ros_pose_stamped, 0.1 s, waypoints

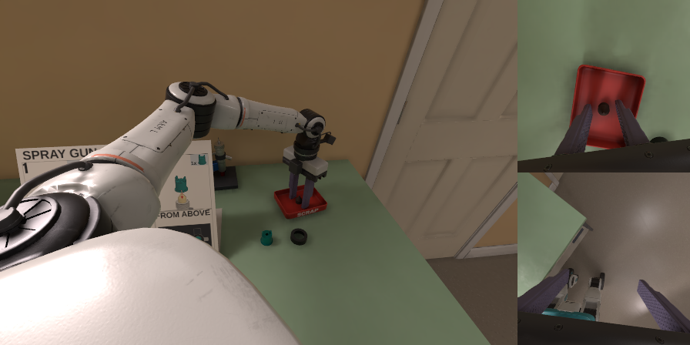R 410 -160 340, 0 0 -100, 0 -100 0, 128. L 535 441 17, 0 0 -100, 5 -100 0, 44. Base. Head 55 36. Camera 120 72 516, 46 66 -59, 82 -57 0
right_pose: {position: {x: 0.4102, y: -0.1605, z: 0.3403}, orientation: {x: -1.000, y: 0.001, z: 0.000, w: 0.001}}
right_gripper: {position: 0.1280}
left_pose: {position: {x: 0.5350, y: 0.4407, z: 0.0168}, orientation: {x: 1.000, y: 0.024, z: -0.001, w: 0.001}}
left_gripper: {position: 0.0439}
base: {forward: 0.0000, left: 0.0000, turn_left: 0.000}
head: {pan: 0.961, tilt: 0.629}

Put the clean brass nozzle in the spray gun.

right_pose: {position: {x: 0.4104, y: -0.1602, z: 0.3402}, orientation: {x: -1.000, y: 0.001, z: 0.000, w: 0.001}}
left_pose: {position: {x: 0.5350, y: 0.4408, z: 0.0218}, orientation: {x: 1.000, y: 0.028, z: -0.001, w: 0.001}}
base: {forward: -0.0006, left: 0.0000, turn_left: 0.000}
head: {pan: 0.959, tilt: 0.629}
